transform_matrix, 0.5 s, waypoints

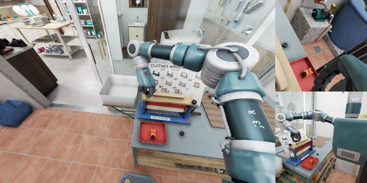R 491 10 247, -1 2 -100, -84 -54 0, 18, tips 15 29 124, 24 61 125, 6 62 125, -10 43 56, -22 42 51. Base. Camera 135 12 622, 69 10 -72, 14 -99 0
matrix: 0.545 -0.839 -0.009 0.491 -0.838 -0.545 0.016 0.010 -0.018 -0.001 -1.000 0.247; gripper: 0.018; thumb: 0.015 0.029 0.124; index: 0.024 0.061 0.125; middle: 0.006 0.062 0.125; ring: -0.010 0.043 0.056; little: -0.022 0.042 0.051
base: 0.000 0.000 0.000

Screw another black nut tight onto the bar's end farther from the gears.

matrix: 0.678 -0.735 0.002 0.501 -0.735 -0.678 0.013 0.024 -0.008 -0.010 -1.000 0.242; gripper: 0.003; thumb: 0.016 0.041 0.121; index: 0.023 0.055 0.123; middle: 0.006 0.056 0.123; little: -0.021 0.042 0.051
